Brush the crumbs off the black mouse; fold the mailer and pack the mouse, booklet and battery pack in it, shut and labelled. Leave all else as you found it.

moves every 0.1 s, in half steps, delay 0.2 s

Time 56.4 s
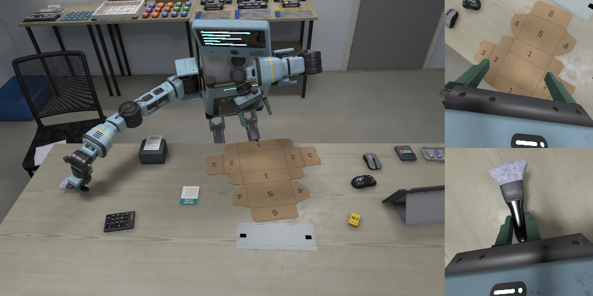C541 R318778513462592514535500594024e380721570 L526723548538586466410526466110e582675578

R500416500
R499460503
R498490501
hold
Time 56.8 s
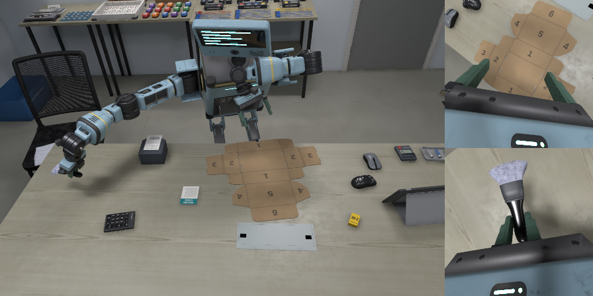C541 R318756513462592514535500594024e380711571 L526723548538586466410526466110e582675578

hold
B500501502
B501505508
B503512516
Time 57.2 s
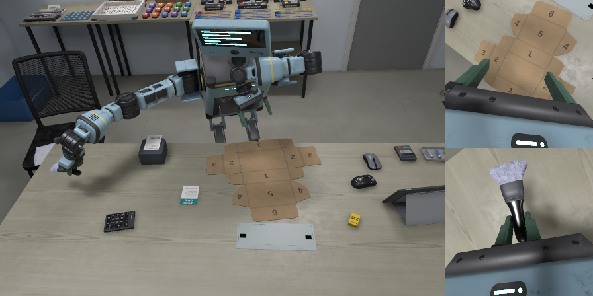C541 R318755514462591515535500594024e380711570 L526723548538586466410526466110e582675578

B504518525
B504523532
B505527538
B506531544
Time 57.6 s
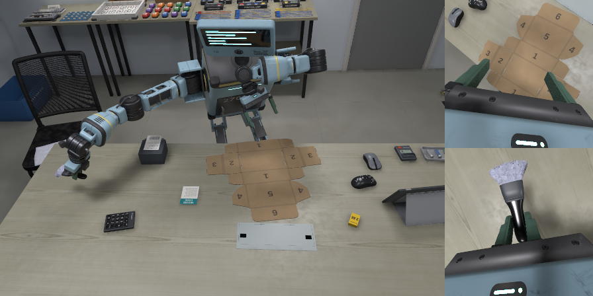C541 R328755506462591513531500595024e388711565 L535723549540586468411526462110e590675582

B506534548
B506536550
B506537551
B506536550
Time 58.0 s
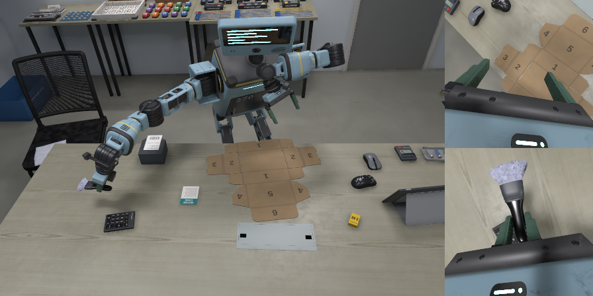C541 R362755485460591508518500598024e414711552 L562723555543586473417526451110e612675594

R500500500 B506534548
B506531544
B505527539
B504523533
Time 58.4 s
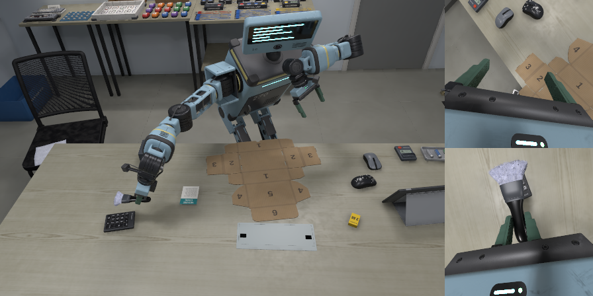C541 R406755467459591502504500600024e447711541 L592723566547586480425526439110e636675612

B503518526
B503512517
B502506509
hold
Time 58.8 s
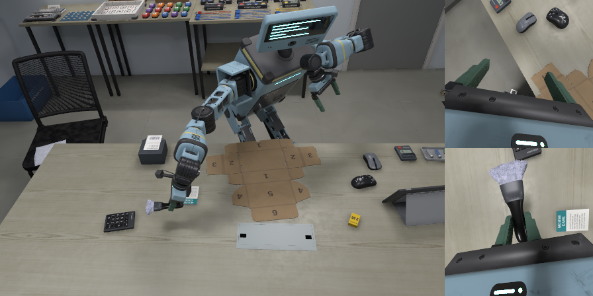C541 R436755459459591498493500600024e469711536 L612723576548586484432526432110e650675626

hold
hold
hold
hold
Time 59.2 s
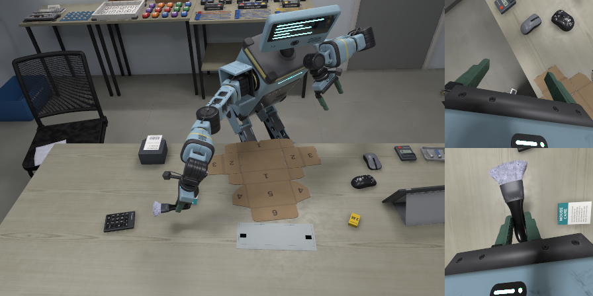C541 R440755458459591497492500600024e473711535 L614723577549586485433526431110e652675629

hold
hold
R531500513502500495500 L505500504
R563498526502498490500 L511500508
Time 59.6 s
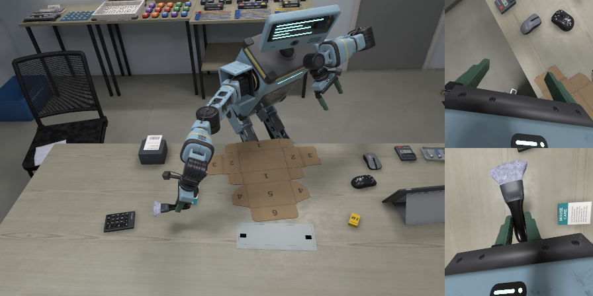C541 R440755458459591497492500600024e473711535 L614723577549586485433526431110e652675628

R576496535503498487500 L514500511
R588496540502498483500 L516500514
R603498543503498480500 L519500515
R610498547504498482500 L521500514
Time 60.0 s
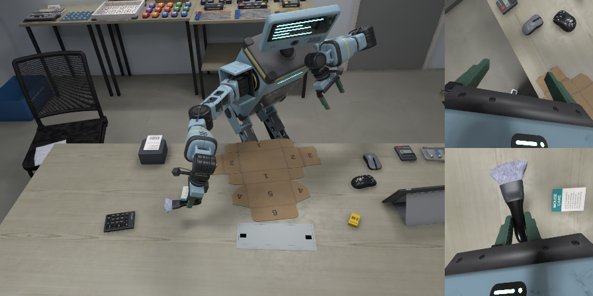C541 R454755463466594497490499600024e465711539 L616723579549586485433526431110e654675630

R610498547506500481500 L518500513
R610498547505500479500 L519500515
R608498548505498479500 L519500515
R610498547503498480500 L519500515
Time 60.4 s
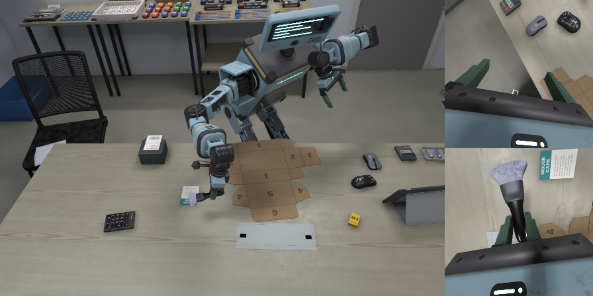C541 R477754472479598499489499599024e460712542 L621723582549586485433526431110e658675633

R611498546503498480500e506496495 L518500513
R611498546505498479500e512494492 L521500514
R610496547505498479500e515496490 L521500514
R609496545504498482500e520498487 L519500515
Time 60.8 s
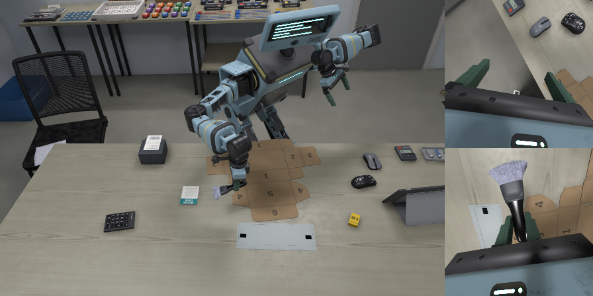C541 R500754481493600501487498599024e460713542 L625723585549586485433526431110e662675637

R610496547504498482500 L516500514
R610498547503498480500 L519500515
R609498545503498480500 L521500514
R609496545505498479500 L521500514
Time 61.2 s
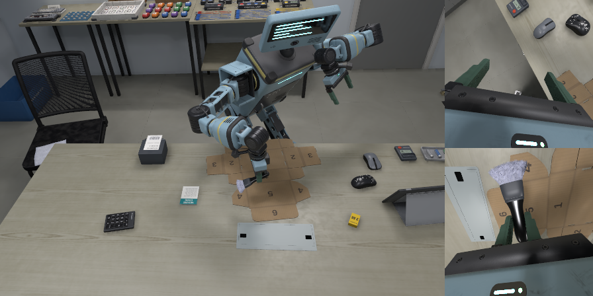C541 R524753490506600504486497599024e464712540 L629723588549586485433526431110e665676640

R609496545505496479500 L519500515
R609494545503496480500e536496483 L519500515
R609494545503498480500 L518500513e513498520
R607494546504498482500 L519500515
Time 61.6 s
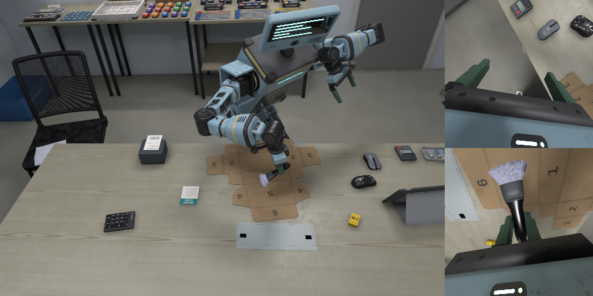C541 R547752499521598506483497598024e471713536 L633723591549586485433526431110e669677645

R607494546504498482500 L519498515
R607498546503498480500 L519502515
R606494544503498480500 L518500513
R606494544503498480500 L519500515
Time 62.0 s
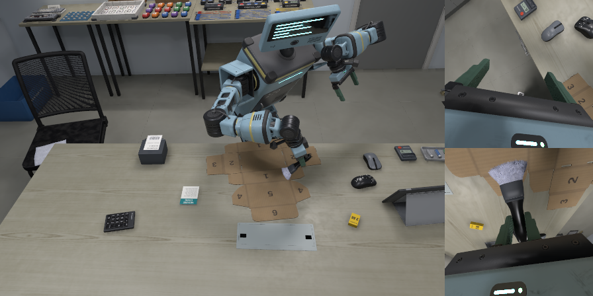C541 R571751509534594509481497598024e481712532 L637723594549586485433526431110e672677649

R607492546503498480500 L519500515
R607494546503498480500 L519500515
R607494546503498480500 L519500515
R607494546503498480500 L521500514
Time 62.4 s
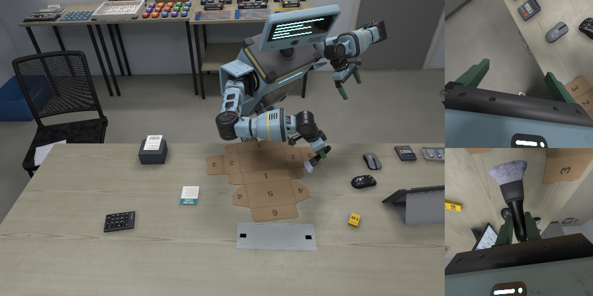C541 R594750518546588512479498598024e494714529 L641723597549586485433526431110e675678653

R598494542502498483500 L517500511
R558496524502500490500 L510500506
R517498507 L504500503
hold
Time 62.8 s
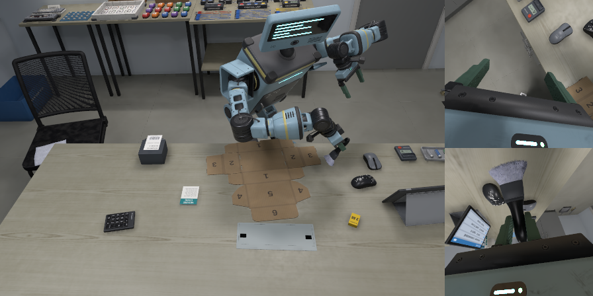C541 R616748527557581514478499597024e509717528 L645723600549586485433526431110e678680658

hold
R500500500
hold
R518500482503498485500e496510500
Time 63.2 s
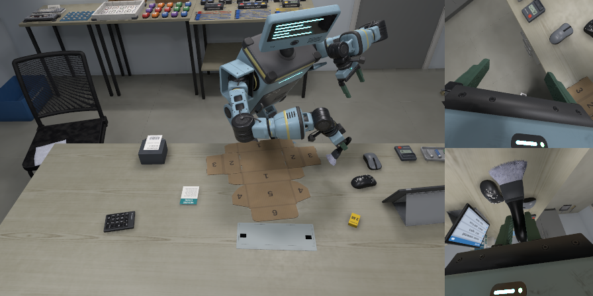C541 R616748527557581514478498598024e510717528 L646723600549586485433526431110e678680658

R546502454509498461500
R563504434514498448500
R567504429514500443500
R558516438512500449500 L500500500
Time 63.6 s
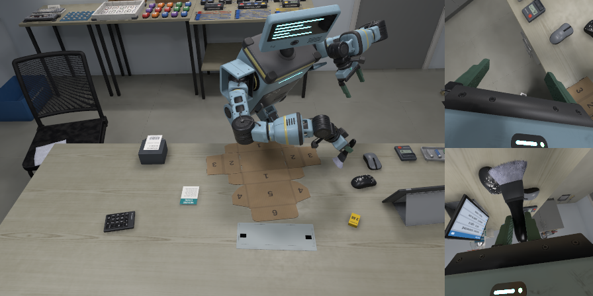C541 R622749520570569518477499597024e510721528 L645723600549586485433526431110e678680658

R541538454509502461500
R529552474504502478500
R522554491502500490500
R520536503
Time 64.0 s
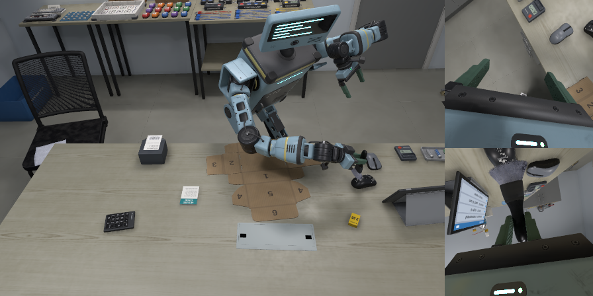C541 R633754508588542522476499597024e516737532 L645723600549586485433526431110e678680658

R520512508
R526498507
R534498509
R539504511
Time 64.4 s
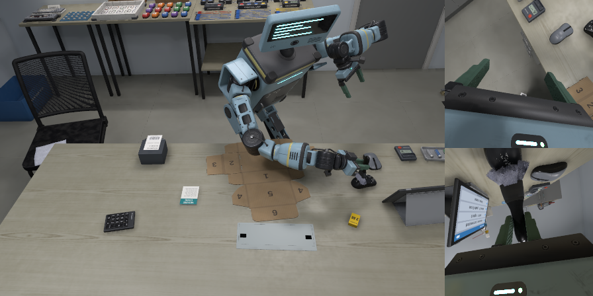C541 R637760508589539522476500597024e521742534 L645723600549586485433526431110e678680658

R542508512
R540512513
R539514511
R536514508
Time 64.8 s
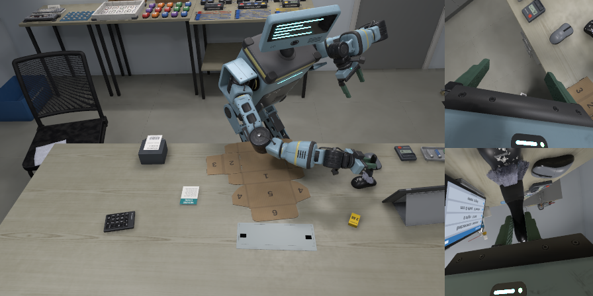C541 R646761510589540522476500597024e529742536 L645723600549586485433526431110e678680658

R534516509
R531518509
R531520509
R534516509
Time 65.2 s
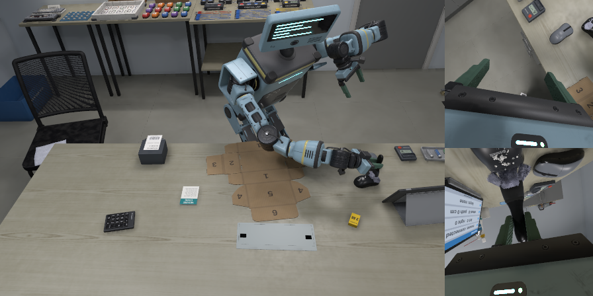C541 R654763512589539522476500597024e537742539 L645723600549586485433526431110e678680658

R539514511
R534486509
R521444505
R494434497497500511500
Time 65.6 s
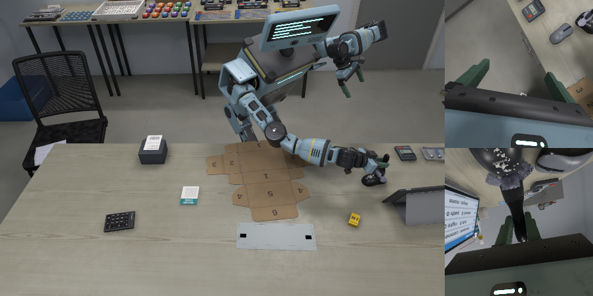C541 R661764514589539522476500597024e546741543 L645723600549586485433526431110e678680658

R459466490491500530500
R437498483488500542500
R432506481487500545500
R444520484491500534500
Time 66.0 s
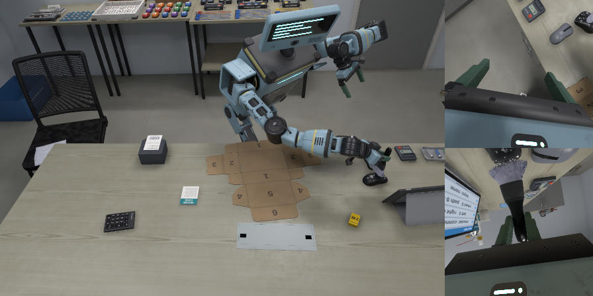C541 R657755513583552520476501597024e545732540 L645723600549586485433526431110e678680658

R463540490
R478542496500500504500
R481522494
R479508495
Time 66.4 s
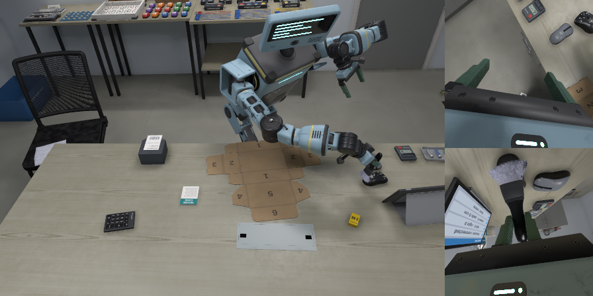C541 R647761511571569517476500597024e540726536 L645723600549586485433526431110e678680658

R472510494
R469516491
R468522490
R464522492
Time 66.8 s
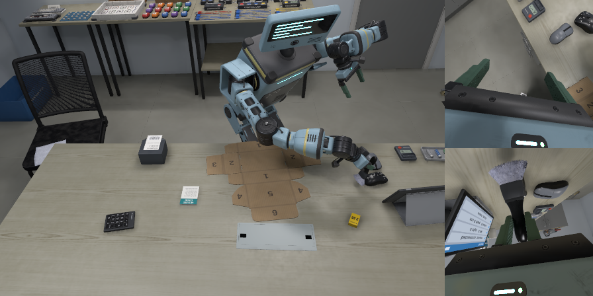C541 R641764510571569517476500597024e534729534 L645723600549586485433526431110e678680658

R461516491
R468482490
R481434494e478460489
R485412506499500503500e483448489
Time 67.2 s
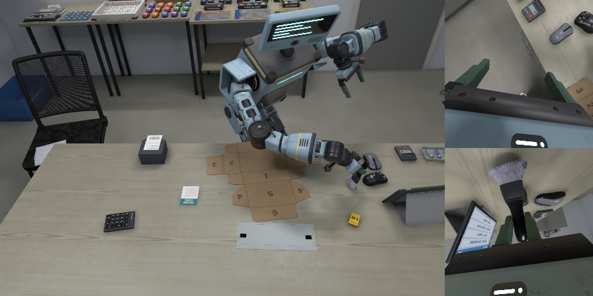C541 R634767508571569517476500597024e527731532 L645723600549586485433526431110e678680658

R481426519499500507500e478452491
R468458539499500512500e464464492
R453488553498502517500e452474491
R445506564497502520500
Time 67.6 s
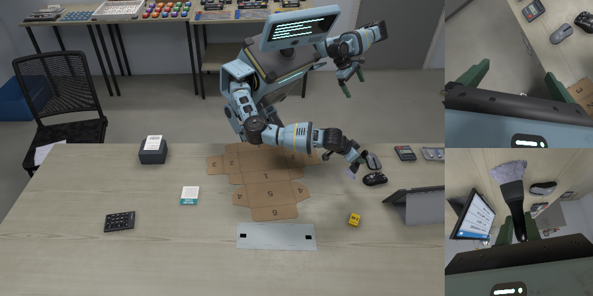C541 R630752510569571517477500597024e522723530 L646723600549586485433526431110e678680658

R443508568497502520500
R457506552498502514500
R480504522499500507500
R497502504
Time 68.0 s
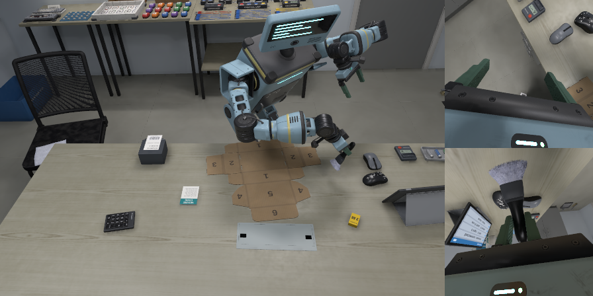C541 R619752524559580514479499598024e512718528 L645723600549586485433526431110e678680658

hold
hold
hold
R534496483504498482500
R568492465509496466500
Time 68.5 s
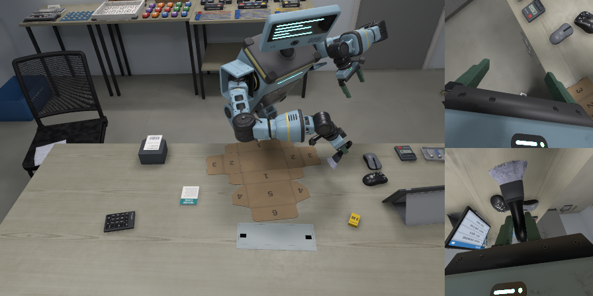C541 R617753525557581514478499598024e510717528 L646723600549586485433526431110e678680658

R582494458512496458500
R582492458511498456500
R580490459510498454500
R578494460509498457500
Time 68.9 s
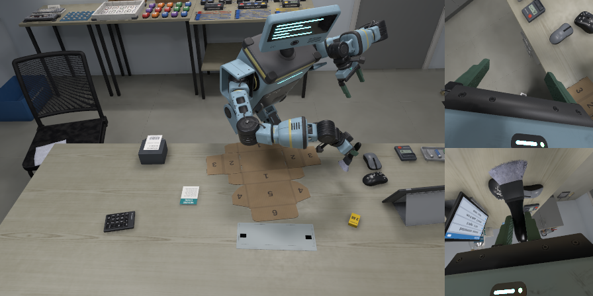C541 R629751519572567519476498597024e516724529 L645723600549586485433526431110e678680658

R570518475507498470500
R562540493504500482500
R549540504
R535530507
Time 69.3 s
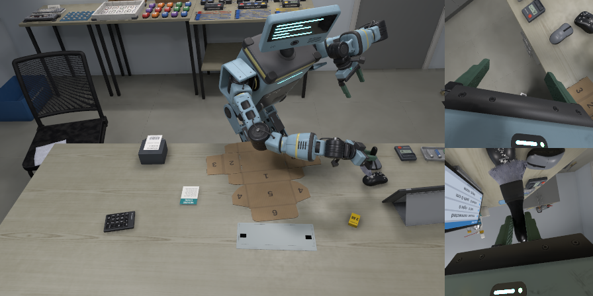C541 R644752511587543524473500596024e529735534 L645723600549586485433526431110e678680658

R530520509
R528518510500500500500
R519510506
hold
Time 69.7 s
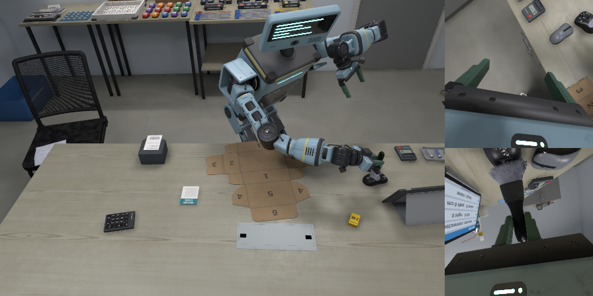C541 R653759512589540524474500597024e538739538 L645723600549586485433526431110e678680658

hold
hold
hold
hold
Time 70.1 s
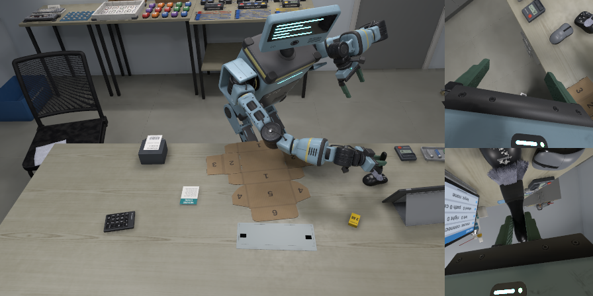C541 R656760513589540524474500596024e541739539 L645723600549586485433526431110e678680658

R496500500 B501501500
R492500502 B503502500
R488502504 B505503500
R485502506 B508504500
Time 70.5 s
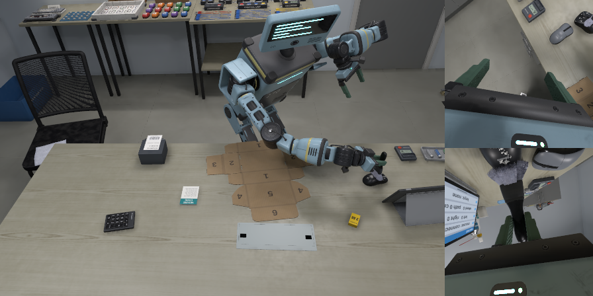C541 R655760513589540524474500596024e541739539 L646723600549586485433526431110e678680658

R479500507 B510506500
R474500507 B511507500
R473500509 B511508500
R472500512 B512508500
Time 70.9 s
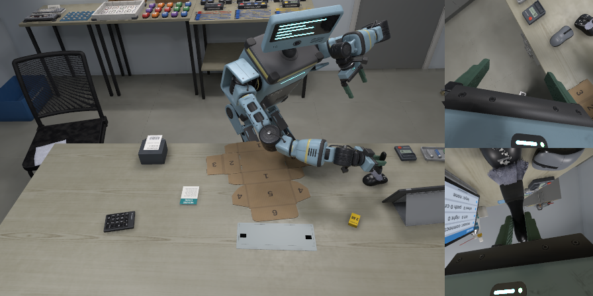C541 R655760512589540524474500597024e539740536 L649723599549586485433526431110e681680657

R472500510 B513508500
R471500508 B513508500
R472500507 B512508500
R476500510 B511507500
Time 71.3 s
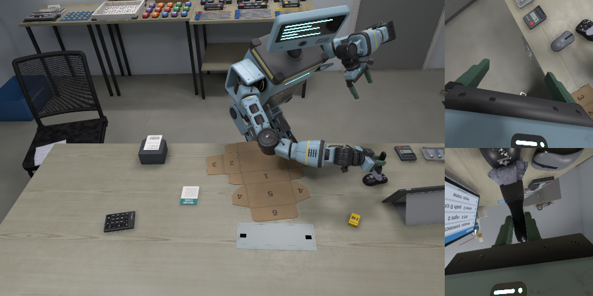C541 R655760513589540524474500597024e537742532 L655723597549586485433526431110e687680655

R478500509 B510506500
R480500506 B509506500
R484500504 B507505500
R491500505 B505503500
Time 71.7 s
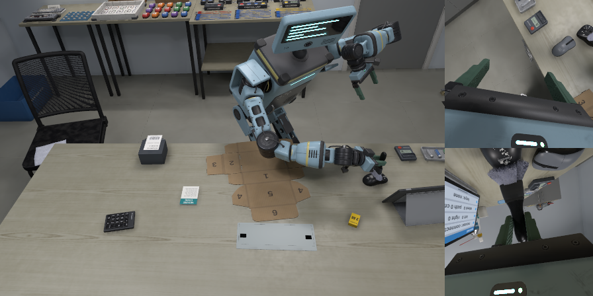C541 R655760513589540524474500597024e535742528 L660723594549586485433526431110e693680653

R495500503
hold
hold
R500498500
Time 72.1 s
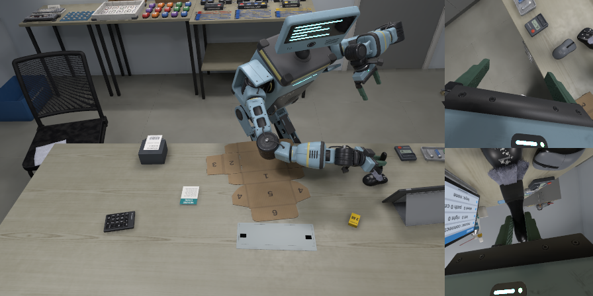C541 R655760512588540524474500596024e535743527 L663723593549586485433526431110e695680652

hold
hold
R503500501
R518504504
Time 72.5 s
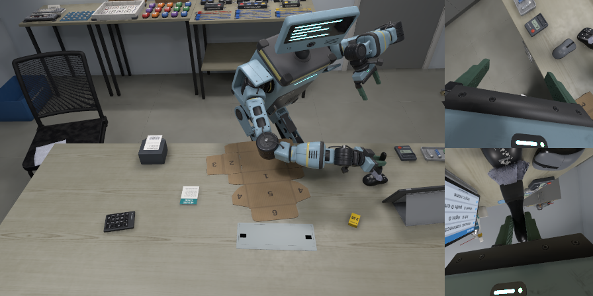C541 R655760512589540524474500596024e535743527 L662723593549586485433526431110e695680652

R533508508
R539512511
R539514511
R538516512
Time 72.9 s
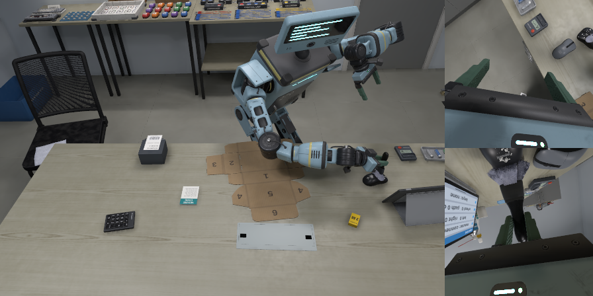C541 R659761513588540524473500596024e539743528 L662723593549586485433526431110e695680652

R535518511
R534518509
R532516510
R535508511
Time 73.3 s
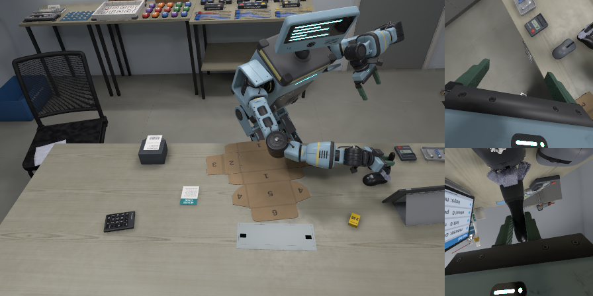C541 R667764515589540524474500596024e547744530 L662723593549586485433526431110e695680652

R535496511
R526454507
R515422503
R505438502
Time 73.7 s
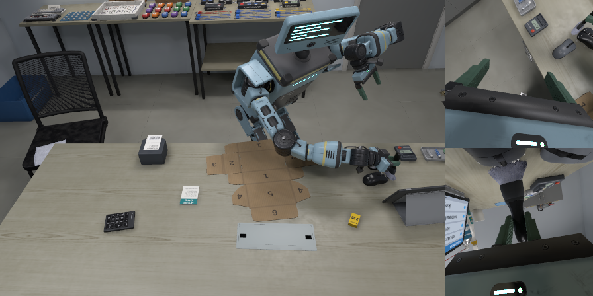C541 R674765517588540524473500596024e554744533 L662723593549586485433526431110e695680652

R501478502
hold
hold
R466502500
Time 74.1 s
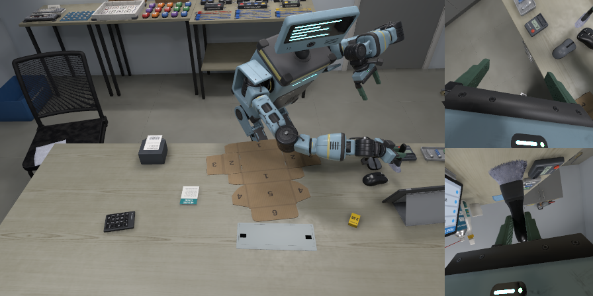C541 R676754518588540524474500596024e556738531 L662723594549586485433526431110e695680652

R434506503
R418510502
R426512504
R460520505
